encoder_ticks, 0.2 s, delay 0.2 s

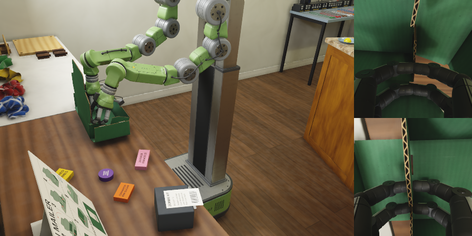R joints -12 -2 56 40 37 -114 -37, 532 -100 21, 2 0 -100, 6 100 0, 0, tips 18 -9 129, 18 5 130, -18 5 127, -18 -10 129. L joints -10 -12 56 60 22 -91 -54, 600 130 75, 47 0 -88, 0 100 0, 0, tips 18 5 129, 18 -5 130, -18 -4 130, -18 5 130. Torso joints 735. Base. Camera 912 1332 800, -45 -74 -50, -87 50 3
1910,2025,2689,2503,2474,753,1626,0,18,-9,129,18,5,130,-18,5,127,-18,-10,129,1940,1906,2683,2732,2301,1017,1439,0,18,5,129,18,-5,130,-18,-4,130,-18,5,130,735,0,0,2048

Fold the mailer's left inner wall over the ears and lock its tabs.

1910,2045,2644,2486,2455,793,1601,0,18,5,120,18,-15,113,-18,-15,115,-18,13,114,1940,1911,2676,2726,2298,1024,1436,0,18,-10,119,18,17,113,-18,18,113,-18,-17,112,733,0,0,2048
